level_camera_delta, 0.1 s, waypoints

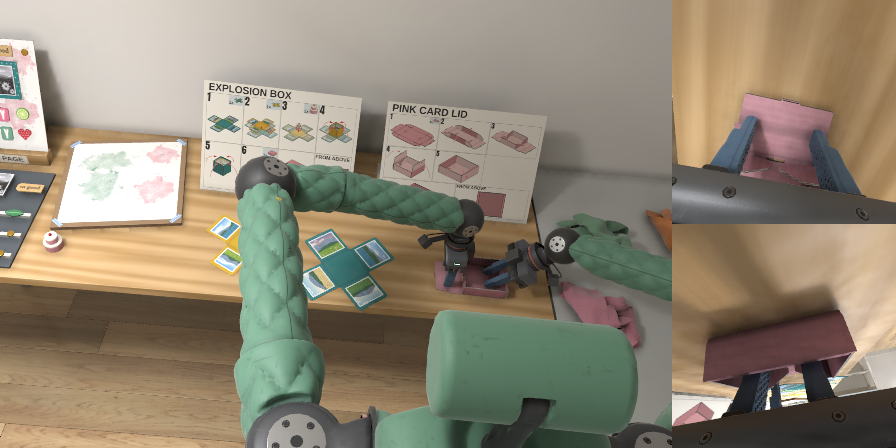R 472 1296 972, -67 74 7, -10 0 -100, 30. L 367 1294 982, 0 100 0, 9 0 100, 56. Base. Camera 1314, 5 75 66, 100 -6 0

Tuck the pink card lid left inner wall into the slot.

R500508500500500499500 L481500502500500499540 B499500500
